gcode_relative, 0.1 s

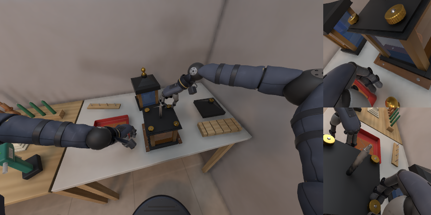R 560 -41 179, -1 0 -100, 13 99 0, 19, tips 14 29 125, 23 63 125, 6 64 125, -10 42 56, -22 42 51. L 411 160 77, 0 0 -100, -97 26 0, 40, tips 15 -19 124, 24 -74 125, 6 -74 125, -10 -40 66, -21 -39 60. Base. Head 0 45. Camera 131 -1 590, 71 0 -70, 0 -100 0

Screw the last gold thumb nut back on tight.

T1 G91 G1 X-0.3 Y0.2 Z0.2 A-0.1 B0.1 C-7.7 S4.2
T1 M100 (ring) -0.1 -0.4 1.0
T2 G91 G1 X0.0 Y0.0 Z0.0 A0.0 B0.0 C0.0 S39.5
